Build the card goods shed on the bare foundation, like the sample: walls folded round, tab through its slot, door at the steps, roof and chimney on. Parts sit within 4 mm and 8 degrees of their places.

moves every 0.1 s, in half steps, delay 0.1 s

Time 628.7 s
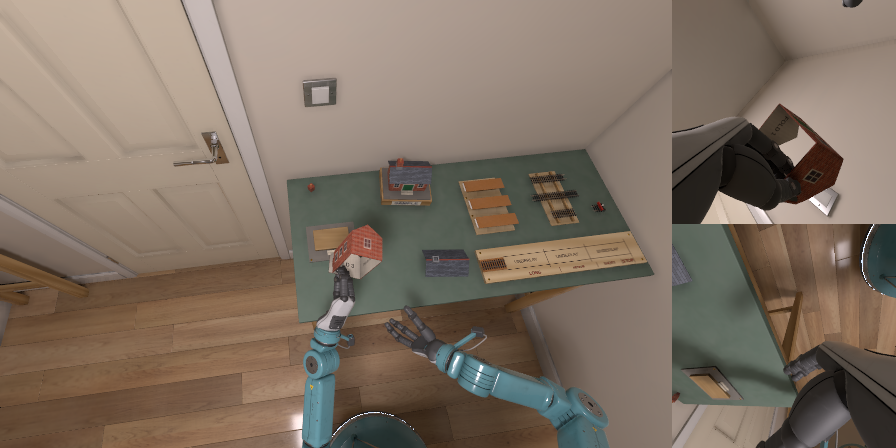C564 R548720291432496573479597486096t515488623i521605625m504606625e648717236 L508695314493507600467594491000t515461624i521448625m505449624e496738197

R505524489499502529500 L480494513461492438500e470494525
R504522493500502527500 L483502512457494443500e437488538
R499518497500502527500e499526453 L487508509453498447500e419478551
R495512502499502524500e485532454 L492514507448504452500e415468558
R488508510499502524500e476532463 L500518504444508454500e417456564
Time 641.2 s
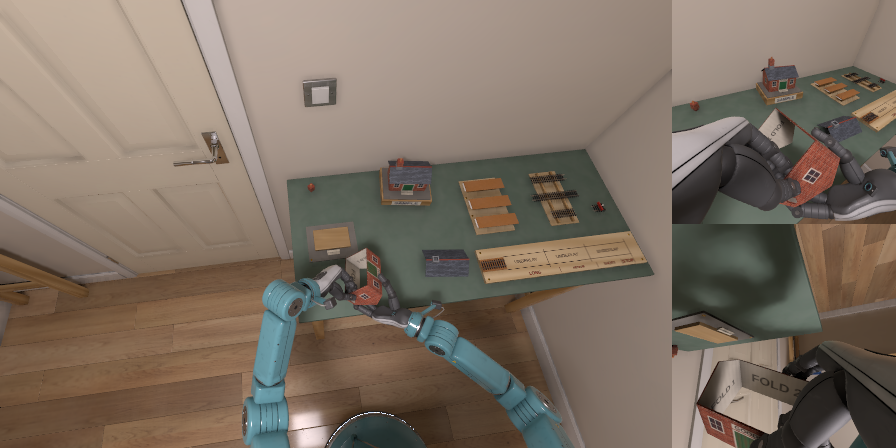C564 R528714311444465576429567479079t515502625i521601626m504592625e627726237 L517707303565572475486479403000t515461624i520447625m505449623e468709234

Rt500510500m500495500
Ri500495501m500494500 Lt501489496m499503498
Rt499509500m500494500
hold
Ri500496500
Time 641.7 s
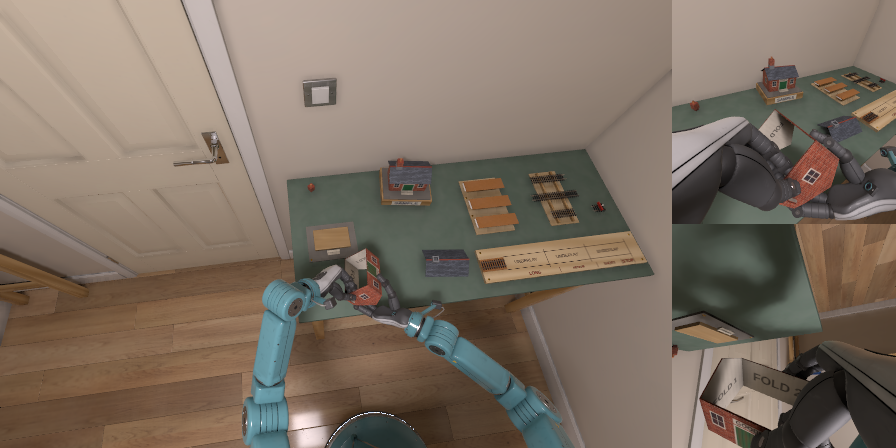C564 R528714311444465576429567479072t516506625i521594627m504593626e627726237 L517707303565572475486479403000t515460624i520447625m504449623e468709234

hold
hold
Lt500495499i500504499m500501500
L499498502t500501500i500501500m500501500
L497496501i500499500m500499500
L495494502t500501500i500498500m500498500
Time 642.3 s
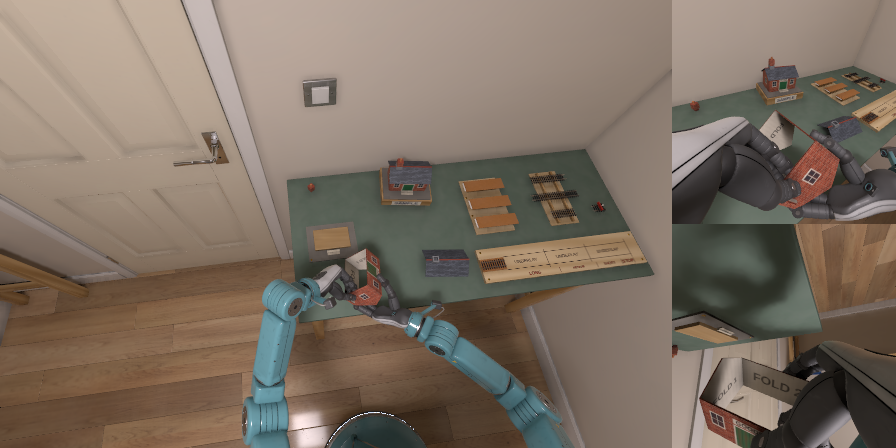C564 R528714311444465576429567479072t516506625i521593626m504593626e627726237 L517707303565572475486479403000t515462624i521447626m503449623e468709234

L481478506t500501500i500497500m500497500
L463462511t500503500i500497500m500497500
L444452510501498498500t500509500i500490500m500490501
R498500499497500501500 L430456501501496498500t500509500i500489499m500489501
R493494496490498515500e501498503 L425482476504492497500t500508500m500490501
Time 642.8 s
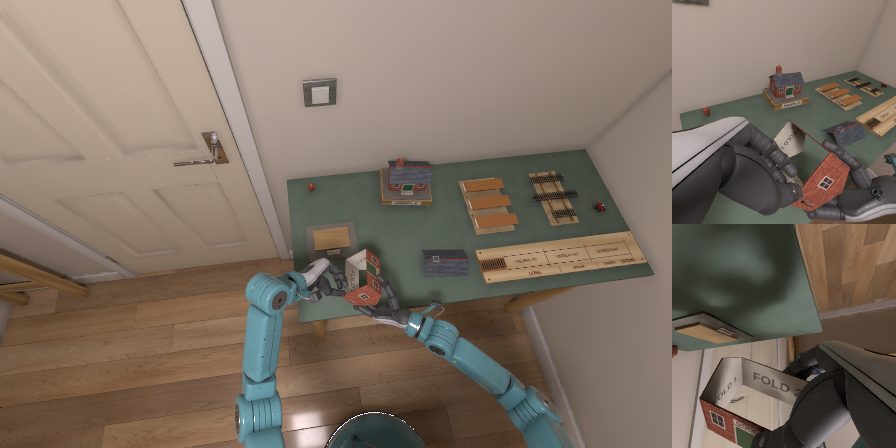C564 R528714311444465576429567479072t515506625i521594626m504593626e627726237 L508699305566571476487479403011t515467624i521440626m503442624e465704236

R486488493479496532500e502496505 L426514452505488498500m501494501
R479482489471494548500e503490513 L428532437505484498500i500498500
R474476485464490558500t498509500 L431534437504484497500
R475476488458492562500 L434536436504486496500
R482478496454494560500 L434536436504486496500
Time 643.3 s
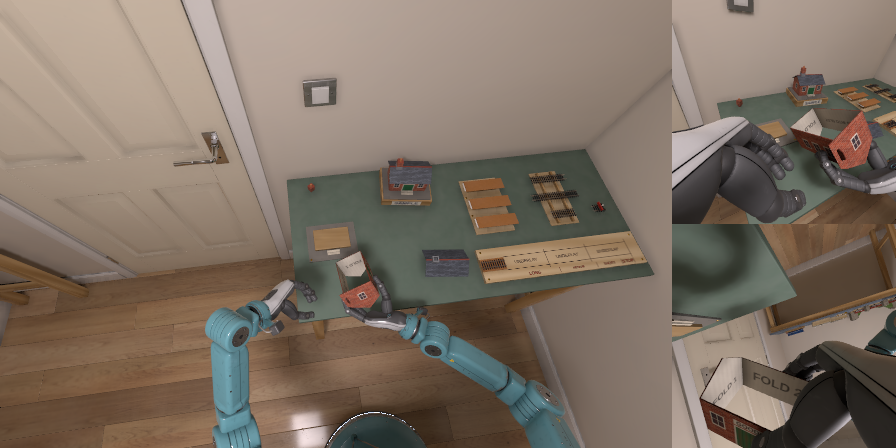C564 R523710309453465581412530462072t515506625i521593626m504593626e628723240 L489703292569571487498484401024t515473624i521433625m504434625e453712222

R484480496454494560500 L432538435504486497500
R485480495452494561500 L432536435504486497500
R483484494450496560500 L434536436504486497500e490534412
R485486499447498556500t501510500 L434536436506486496500
R486490502446498554500 L436536437506486496500
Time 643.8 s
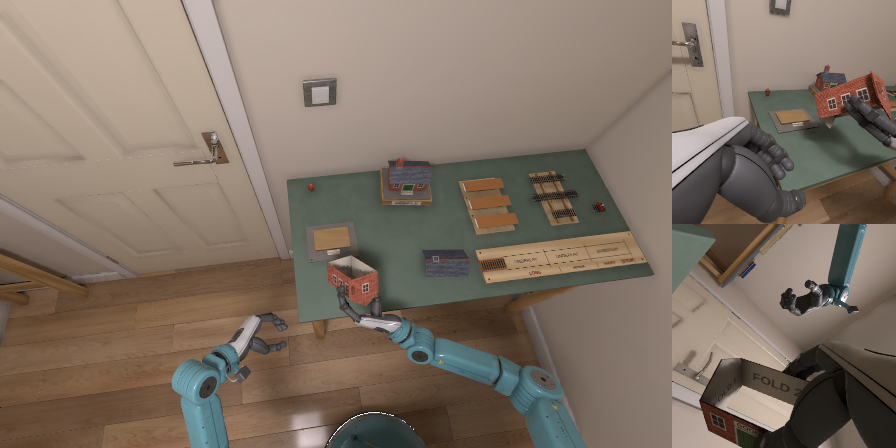C564 R519706308465481592416463461072t514506625i521593626m504593626e626716248 L472712276573569500512488401025t515473624i521433625m504434625e447722199

R486492502445498553500 L436536439504486497500
R486496502444498550500 L447530449503488499500
R486500502440500548500 L461522462503492499500
R485504504439500546500 L479510480
R485508504437500542500 L492504494
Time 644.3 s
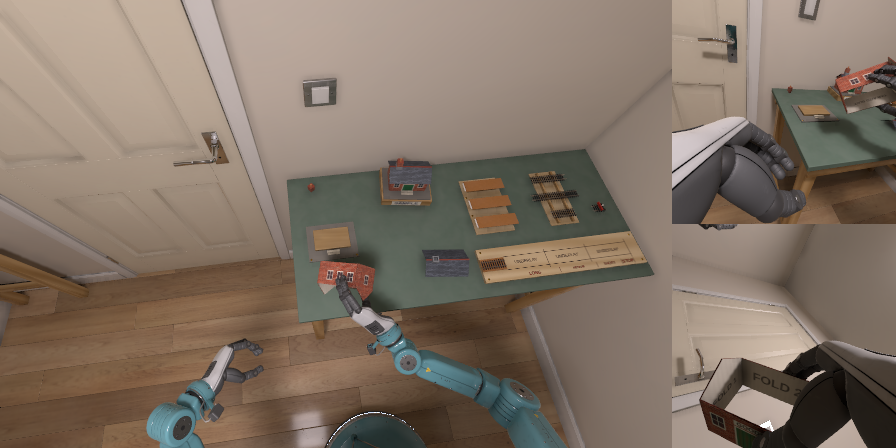C564 R516706309465515593445417493072t514506625i521593626m504593626e615725241 L458720263573567511522492403025t515473624i521433625m504434625e448727180

R483512503436502539500
R480516499433502536500e462506490
R479518496432502533500e466498501
R478522496429500530500e467494504
R475524492428500527500e465490507
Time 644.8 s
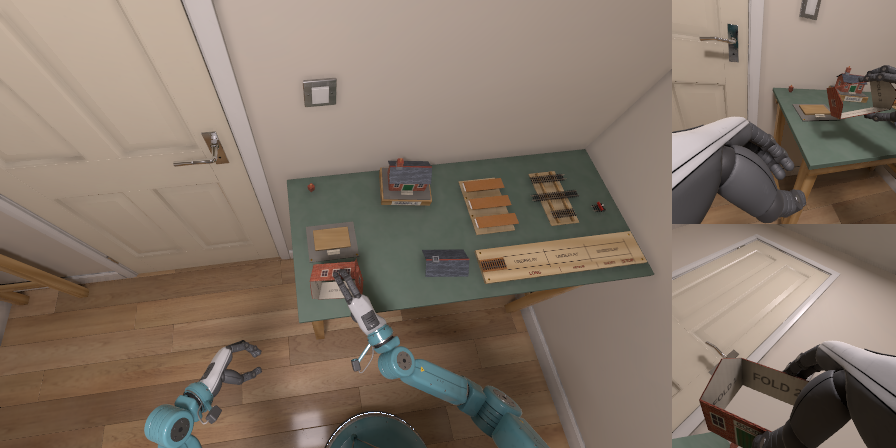C564 R510712308455553572475415547072t514506625i521593626m504593626e605728237 L458720263573567510521492403025t515473624i521433625m504434625e448727179

R473526487427500522500
R471528481425500516500
R470528476424498514500e474468534
R470526471424496509500e488452556
R474526471428496505500e494444562
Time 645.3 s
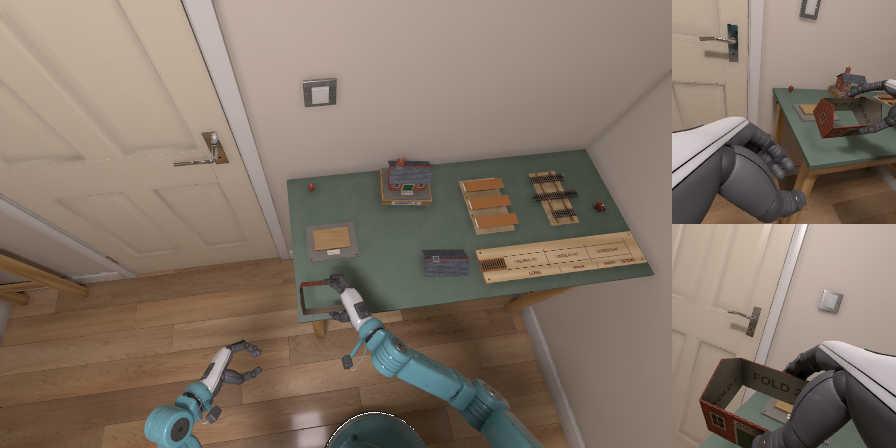C564 R502719302443578527486459590072t514506625i521593626m504593626e596724240 L458720263573567510521492403025t515473624i521433625m504434625e448727179

R479522474442496500500e494450548
R486514479458496499500e495460533
R492506489476498499500e497478519
hold
R500500500
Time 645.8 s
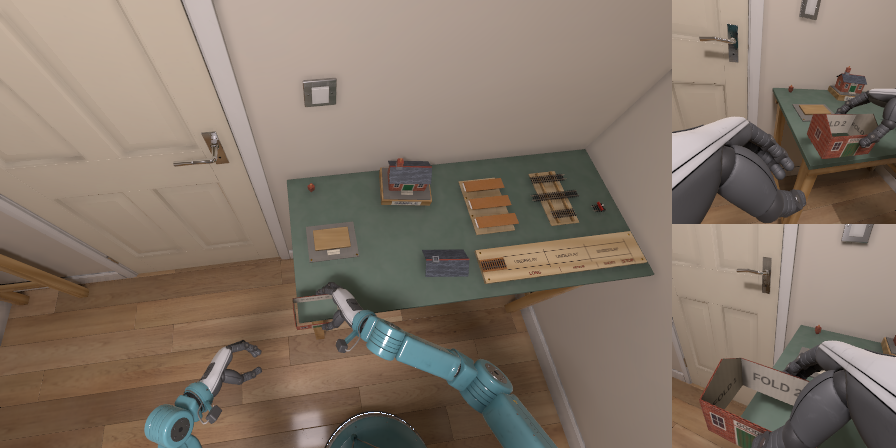C564 R498724296443582493484498599072t514506625i521593626m504593626e594713251 L458720263573567510521492403025t515473624i521433625m504434625e448727179

hold
hold
Rt502510500i499496501 B503499500
B512496500
B524492500
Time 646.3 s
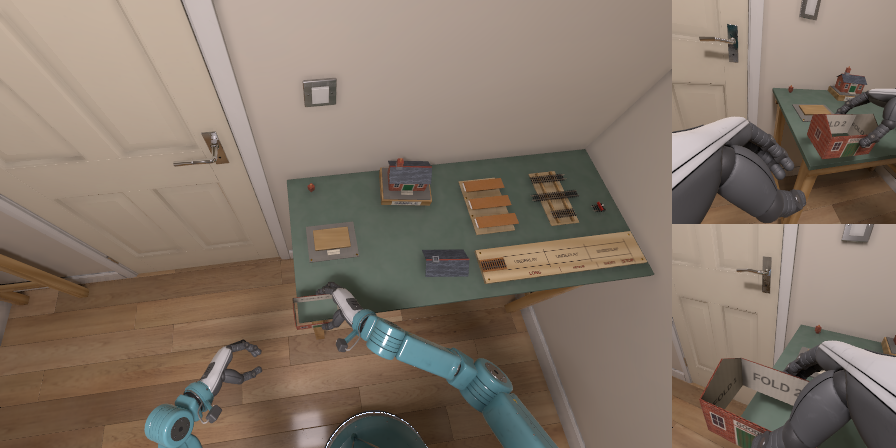C564 R498723296443582493484497599072t515506625i521594626m504593626e594713252 L458720264573567511521492403025t515473624i521433625m504434625e448727179

B537489500
B547486500
Rt499509499i500496500m501495499 B554484500
B559482499
B560481499
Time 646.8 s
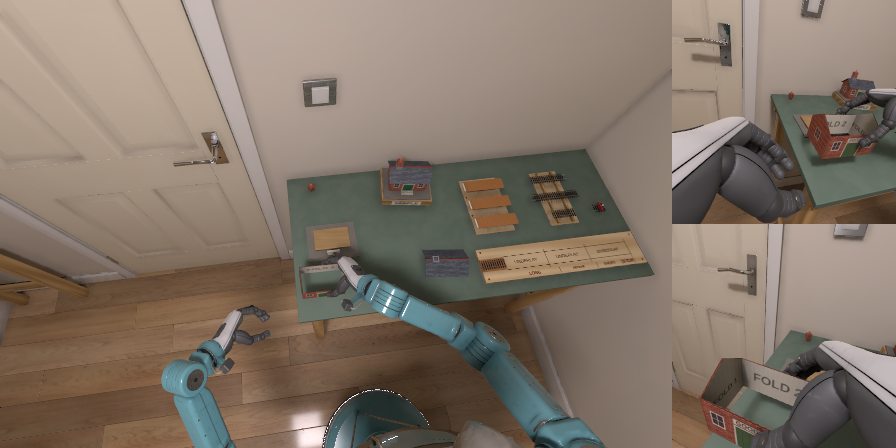C564 R502724321443582493484497599072t516506624i521593626m504593625e597713273 L461720288573567510521492403025t515473624i521433625m504434625e451727201

B559482500
B555484500
B548486500
B539488500
B528491500
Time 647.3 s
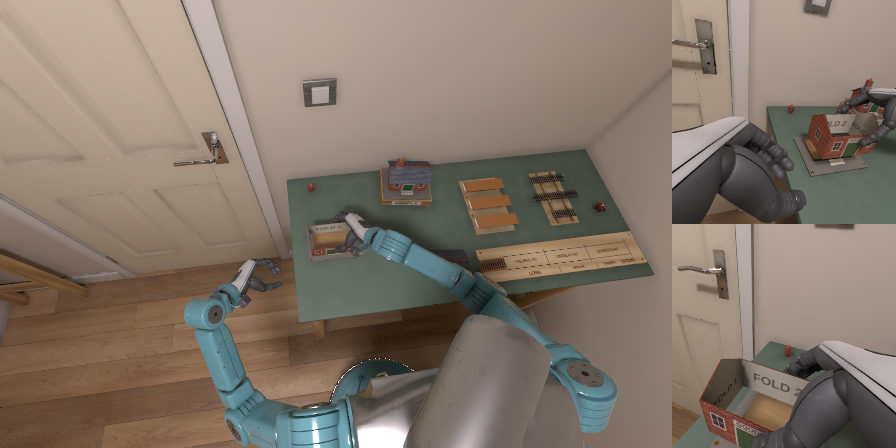C564 R507724352443582493484498599072t515506624i521593626m504593625e602713305 L466720319573567510521492403025t515473624i521433625m504434625e456727233

B515495500
hold
hold
hold
hold
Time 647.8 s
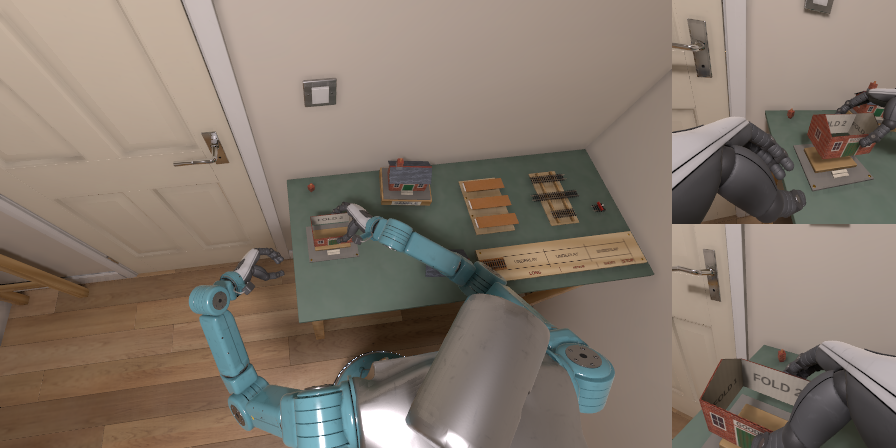C564 R507724357443582493484497599072t515506624i521593626m504593625e603713313 L467720325573567510521492403025t515473624i521433625m504434625e457727241

hold
hold
R495516506494500495500e495484511
R488534514486500488500e488470521
R487540518484502487500e484462523
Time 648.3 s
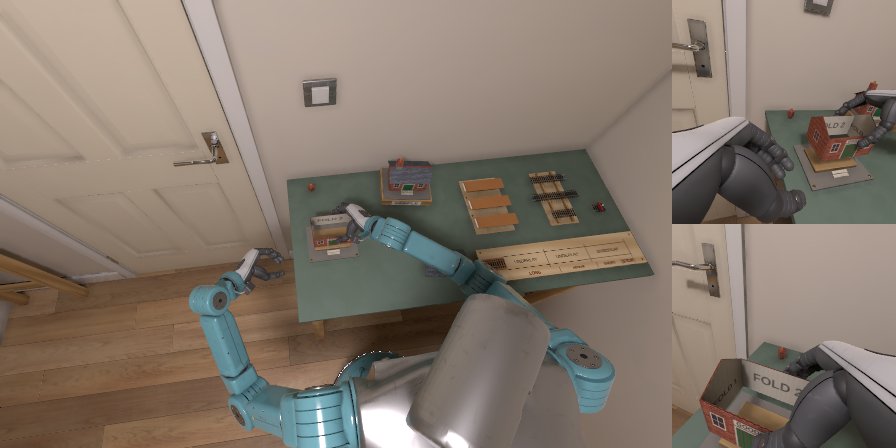C564 R507726358445583491484501599072t515506624i521593626m504593625e603712314 L467720325573567510521492403025t515473624i521433625m504434625e457727241

R489536517485502490500e484466519
R495526511e491476513
R498518504496500498500e501488507
R503512499e508494506
R506508496e513496506
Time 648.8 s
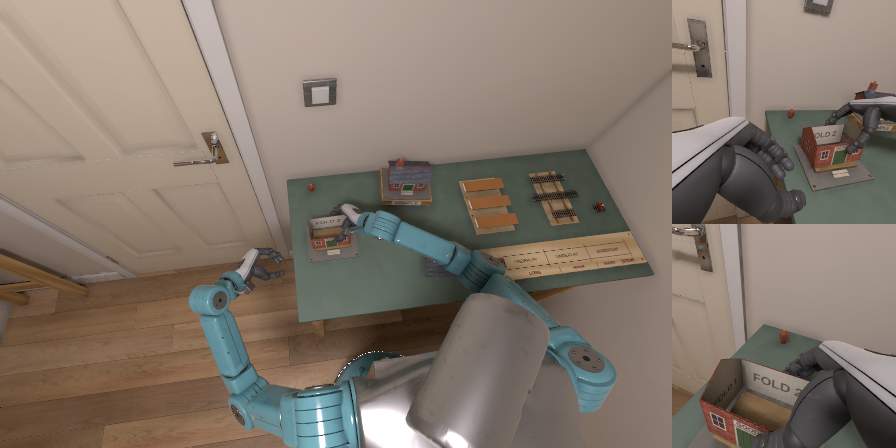C564 R505734361450585484486511598072t515506624i521593626m504593625e600705318 L467720325573567510521492403025t515473624i521433625m504434625e457727241

R507506495504500502500
R508506493506500505500
R508510493509500509500
R506514492513500511500
R506516492514500512500
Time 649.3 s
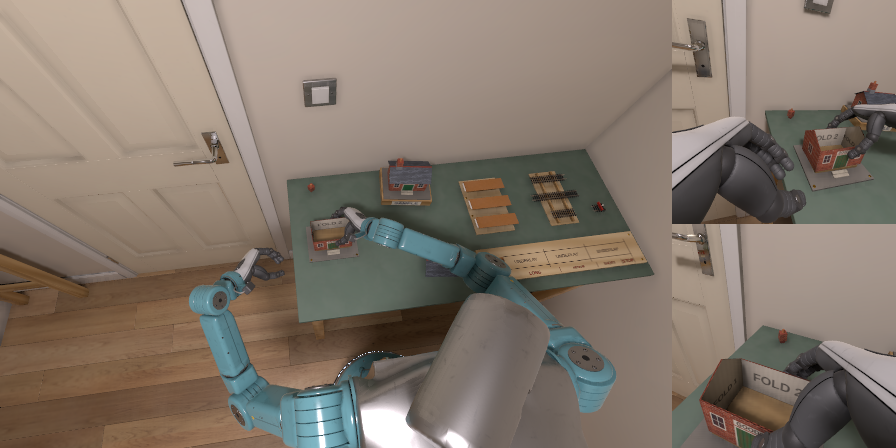C564 R507736359446583488485505599072t515506624i521593626m504593625e605707318 L467720325573567510521492403025t515473624i521433625m504434625e457727241

R504518493513500511500
R503516495
hold
R502506501500500500500
hold
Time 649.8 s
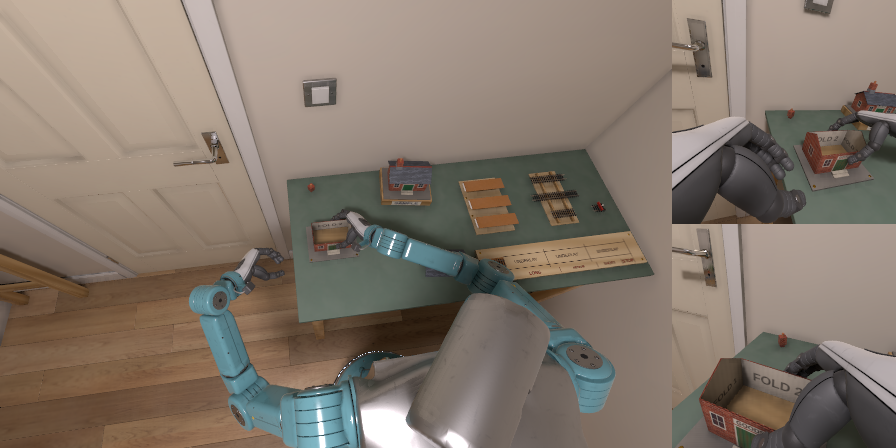C564 R507738358441581494485496599072t516506624i521594626m505593625e609712315 L467720325573567510521492403025t515473624i521433625m504434625e457727241

Rt498509501
Rt499505500i500498500m500497500
R502504501t500500499i500499500m500499500
R502502501t500499499i500501500m500501500
R504500500t500498500i500502500m500502500
R506484501t500498500i500503500m500503500
R513456502t500497500i500503500m500503500
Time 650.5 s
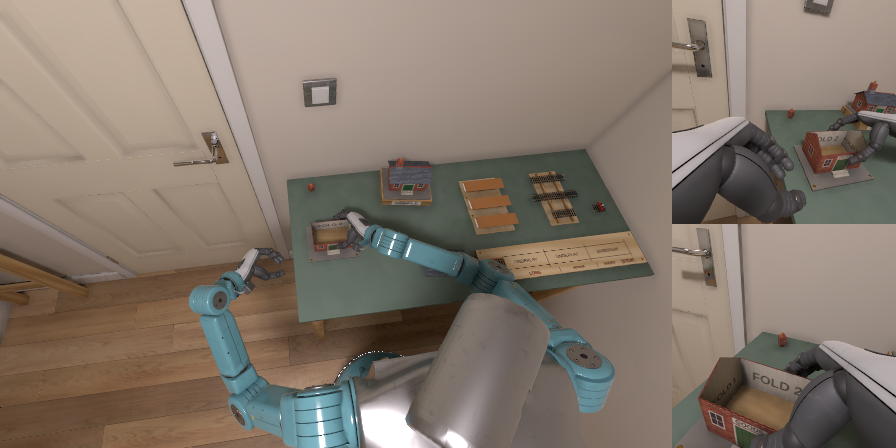C564 R508738358441581494485496599075t516505623i521595626m505594625e609712315 L467720325573567510521492403025t515473624i521433625m504434625e457727241

R527430500t500489500i500505500m500508500e524474523
R546416494t500485499i500506499m499510500
R565418486t499487499i500506498
R583434477
R585454473i500503499
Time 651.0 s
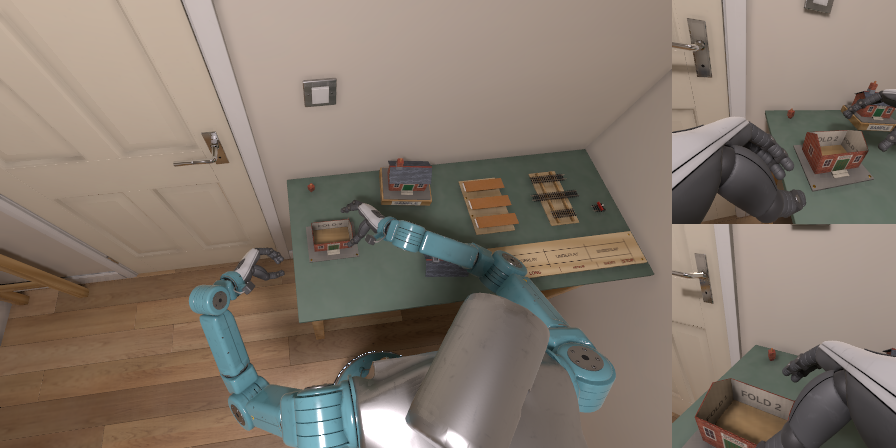C564 R517721357441581494485496599096t516491623i521602625m504605625e617707319 L467720325573567510521492403025t515473624i521433625m504434625e457727241

R570470477
R543482486i500501500e542490501
R519492494e519490503
hold
hold
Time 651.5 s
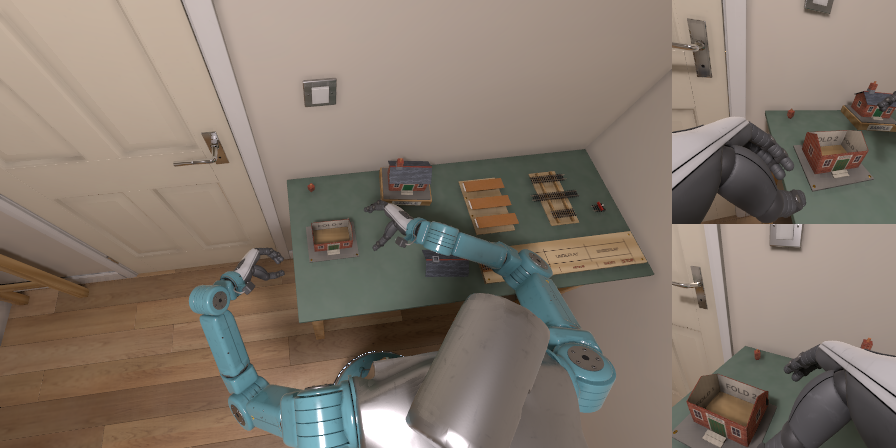C564 R532713352441581494485496599096t515488623i521606624m504606625e631705319 L467720325573567510521492403025t515473624i521433625m504434625e457727241

hold
hold
hold
R498500499
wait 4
Ri498500500m500490501
Ri496500500m500466493
Ri495500500m501445472
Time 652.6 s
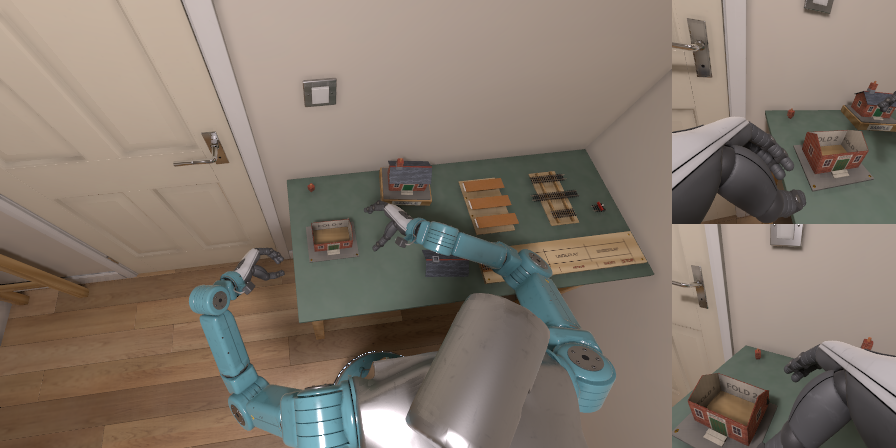C564 R532713352441581494485497599096t515488623i521606624m504601625e630705319 L467720325573567510521492403025t515473624i521433625m504434625e457727241

Ri495500500m502449457
Rm502471460
Ri499500500
Rm500497491
Rm500499494
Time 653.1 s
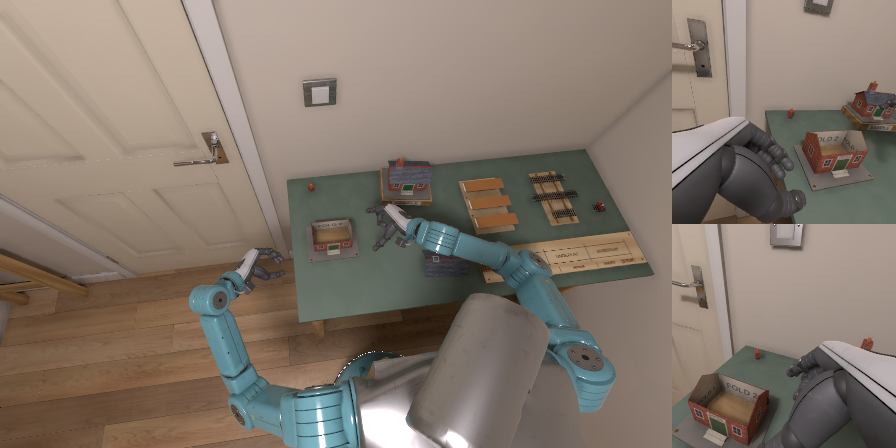C564 R532713352441581494485497599071t515488623i515605624m506544579e630705319 L467720325573567510521492403025t515473624i521433625m504434625e457727241

Rm500500496
hold
hold
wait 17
R518500496t500504501i500499500
R538500492t500513502i499494502
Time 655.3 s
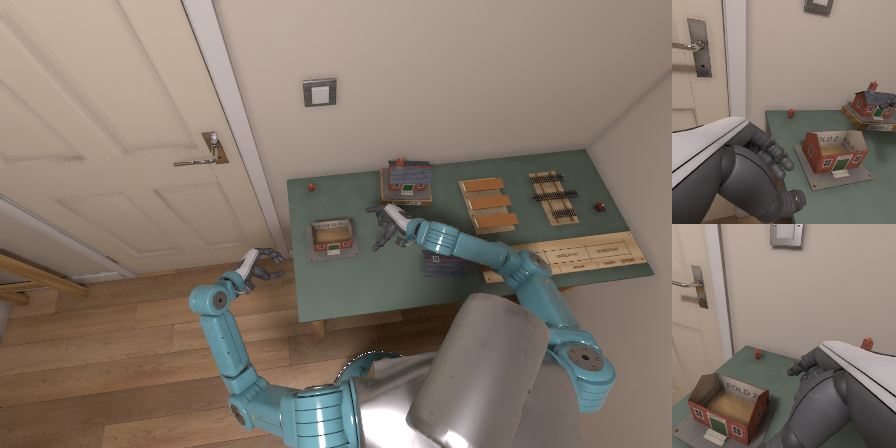C564 R532713352441581494485497599071t515488623i515606624m506544574e630705319 L467720325573567510521492403025t515473624i521433625m504434625e457727241

R553502488t500518502i499489502
R558504487499502502500t500515501i500485501
R568508485498504504500t500512500i500488500
R575510484498504504500t500511500i500491500
R580514482497506505500t500514500i500490500
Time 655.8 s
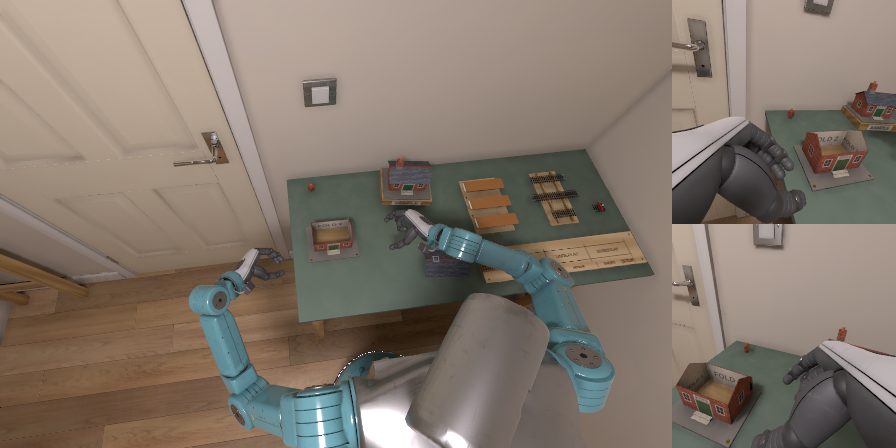C564 R547714349440580495487497599044t515508625i515589625m506544574e644707315 L467720325573567510521492403025t515473624i521433625m504434625e457727241

R582516483497506505500t500506500i500488500e587492452
R583516481496506504500t500503500i500490500e589482446
R582514483496508504500t500502500i500495500e587476443
R582516483496508507500t500502500i500495500
R582520483496508507500t500503500
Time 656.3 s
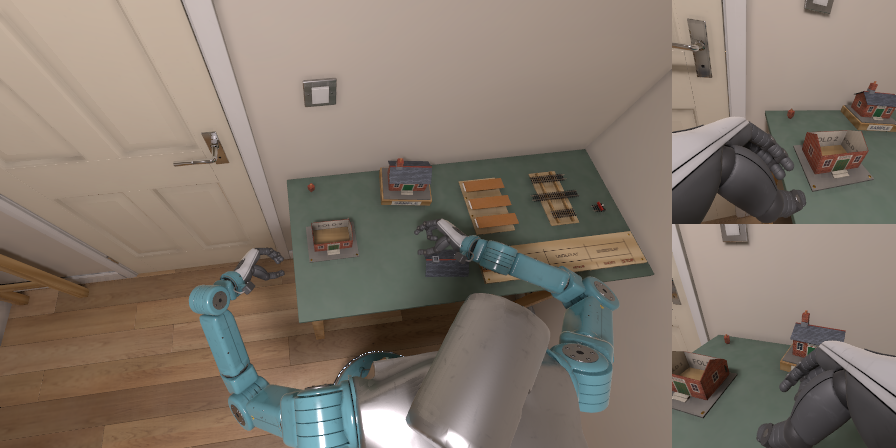C564 R569718344436576497494499600028t515517625i515577626m506544574e666704301 L467720325573567510521492403025t515473624i521433625m504434625e457727241

R570532486t500501500
R557544488t501506499i501493499m500500498
R546546492t500501500i500499500m501500500
R540542491t500501500m500500501
R530536493m500500501
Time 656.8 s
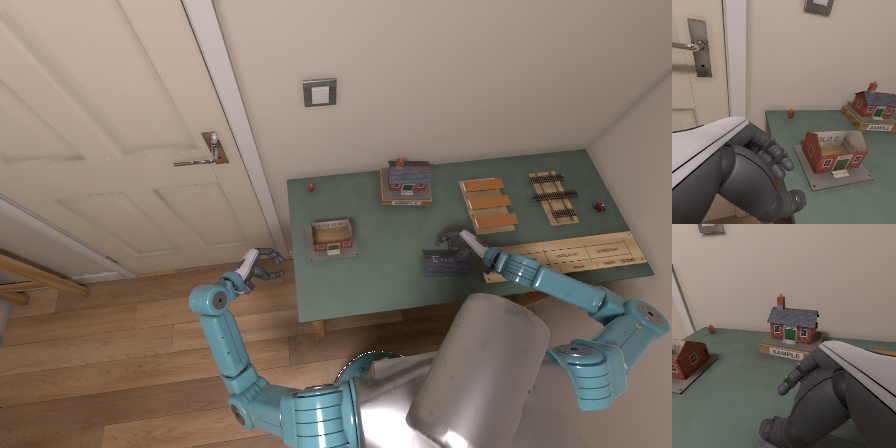C564 R584727341433575498496500600021t515521624i516571625m506544573e682696285 L467720325573567510521492403025t515473624i521433625m504434625e457727241

R522530495
R513518497
hold
hold
hold
R491516500t500507500i500493500
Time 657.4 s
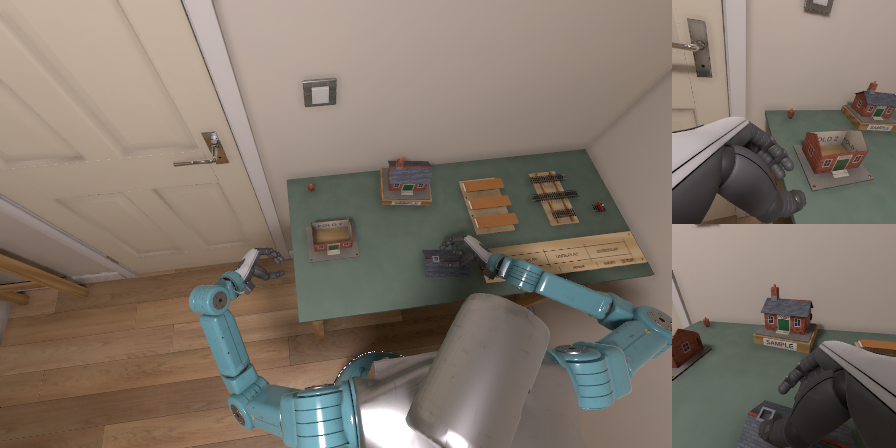C564 R589732340434575498496500600023t515521625i515573626m506544574e685693281 L467720325573567510521492403025t515473624i521433625m504434625e457727241

R482532500500502500500t500512500i500488500
R480538499t500513500i500487500
R482532500t500505499i500495499
R491520500i500497500
Rt500504499i501494499
